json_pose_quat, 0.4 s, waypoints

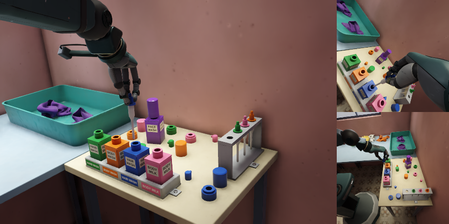R 509 158 1034, 7 0 -100, 94 34 7, 4, tips 15 36 124, 24 53 125, 6 58 125. Base. Camera 7 -395 1269, 71 61 -35, 63 -78 -7
{"arm": {"position": [0.509, 0.158, 1.034], "rotation": [0.031, 0.576, 0.817, 0.020], "gripper": 0.004, "thumb": [0.015, 0.036, 0.124], "index": [0.024, 0.053, 0.125], "middle": [0.006, 0.058, 0.125]}, "base": [0.000, 0.000, 0.000]}

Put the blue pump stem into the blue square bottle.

{"arm": {"position": [0.508, 0.158, 0.988], "rotation": [0.047, 0.568, 0.821, 0.030], "gripper": 0.000, "thumb": [0.014, 0.045, 0.121], "index": [0.023, 0.051, 0.124], "middle": [0.006, 0.051, 0.122]}}
